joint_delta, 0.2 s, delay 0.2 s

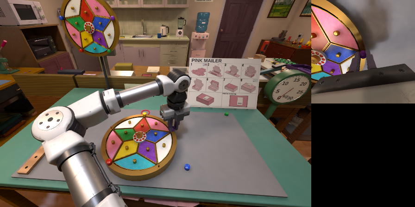R joints -54 103 76 115 72 97 93, 661 -43 933, 0 0 -100, 40 -91 0, 18. Torso joints 533. Base. Head 4 35. Camera 258 6 1342, 82 6 -57, 7 -100 0

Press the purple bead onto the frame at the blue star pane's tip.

R500484525511524483498482
